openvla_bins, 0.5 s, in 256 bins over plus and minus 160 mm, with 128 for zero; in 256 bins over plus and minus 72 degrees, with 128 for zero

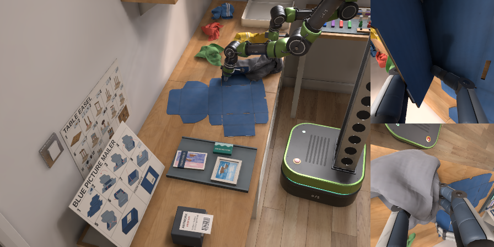R 481 -376 1939, -1 94 34, -4 34 -94, 0, tips 0 -11 146, 12 3 147, -12 2 147. L 236 -281 1969, 4 10 99, -23 97 -9, 0, tips 0 5 140, 12 -16 148, -12 -10 146. Base. Camera 1221, -10 -71 -70

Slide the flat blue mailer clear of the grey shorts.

128 128 128 128 128 128 0 128 128 128 128 128 128 128 128 128 129 116 125 114 117 120 137 128 161 132 128 108 126 128 107 129 128 128 128
